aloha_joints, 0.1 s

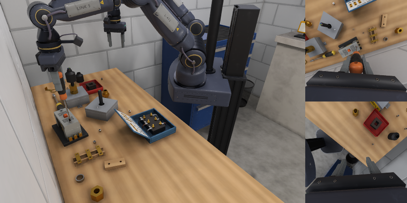R joints -8 46 37 81 -42 79 144, 481 0 1076, 0 0 -100, 100 0 0, 62. L joints 7 39 -47 55 13 81 -25, 498 529 1095, 0 0 -100, -31 95 0, 32. Torso joints 577. Base. Camera 68 1092 1425, 16 -83 -53, -98 -19 0
[0.125, 0.684, -0.818, 0.955, 0.231, 1.419, -0.442, 0.29, -0.147, 0.804, 0.643, 1.409, -0.736, 1.376, 2.518, 0.56, 0.577, 0.000, 0.000, 0.000]

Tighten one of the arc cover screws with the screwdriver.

[0.171, 0.664, -0.714, 0.961, 0.166, 1.408, -0.907, 0.00, -0.148, 0.804, 0.643, 1.407, -0.736, 1.378, 2.517, 0.56, 0.577, 0.000, 0.000, 0.000]
